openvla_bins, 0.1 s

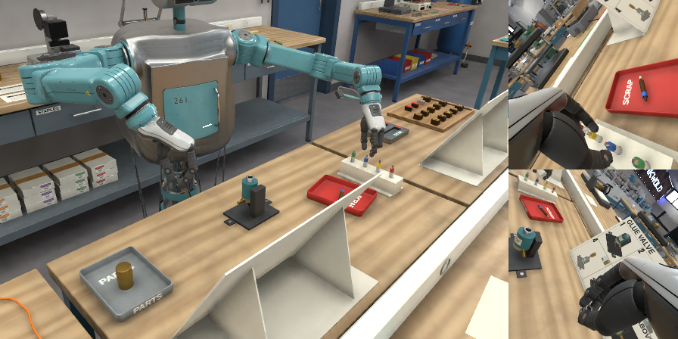R -162 16 898, -3 88 48, 99 11 -13, 4, tips 15 35 124, 24 53 126, 6 54 125. L 348 -61 1285, -4 88 48, -26 -47 84, 18, tips 15 -24 124, 15 -70 125, 6 -44 74. Base. Camera 660, 3 -88 -48

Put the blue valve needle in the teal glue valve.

128 128 128 128 128 128 0 128 128 128 128 128 128 128 128 128 127 133 131 128 128 128 44 128 127 128 128 129 128 128 128 128 128 128 128
